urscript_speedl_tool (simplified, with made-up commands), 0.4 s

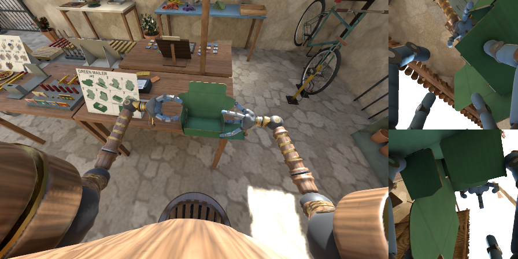R 190 631 523, -95 15 27, -25 -88 -40, 195, tips 0 -109 178, 113 0 177, 0 113 177, -114 0 177. L -95 546 514, 99 -2 -11, 1 100 -4, 124, tips 0 80 179, 65 0 179, 0 -63 179, -65 0 179. Base. Camera 1541, 0 83 56, 100 0 0

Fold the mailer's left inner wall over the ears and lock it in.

right: speedl(in_tool([0.000, 0.000, 0.000, 0.00, 0.00, 0.00]), a=5)
right: rq_move(0)
right: set_thumb([0.000, 0.000, 0.000])
right: set_index([0.003, 0.000, 0.001])
right: set_middle([0.000, 0.000, 0.000])
right: set_ring([-0.003, 0.002, -0.001])
left: speedl(in_tool([-0.023, 0.058, 0.012, 0.15, -0.13, -0.44]), a=5)
left: rq_move(102)
left: set_thumb([0.000, 0.000, 0.000])
left: set_index([-0.022, 0.000, 0.000])
left: set_middle([0.000, 0.013, 0.000])
left: set_ring([0.017, 0.000, 0.000])
set_base([0.000, 0.000, 0.000])
